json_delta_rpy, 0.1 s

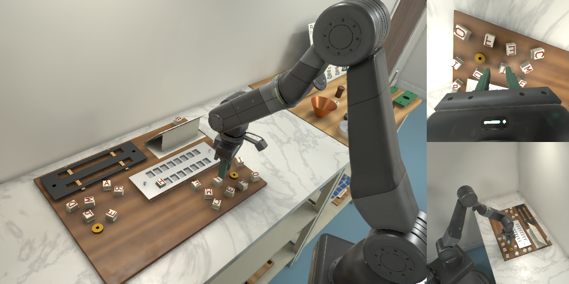R 481 -205 888, 0 0 -100, 7 100 0, 34. Base. Camera 353 530 1588, 18 -76 -63, -93 -34 14

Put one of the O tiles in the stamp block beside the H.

{"arm": {"position": {"x": -19.0, "y": -14.0, "z": -1.2}, "rotation": {"roll": 0.2, "pitch": -0.3, "yaw": -8.7}}}
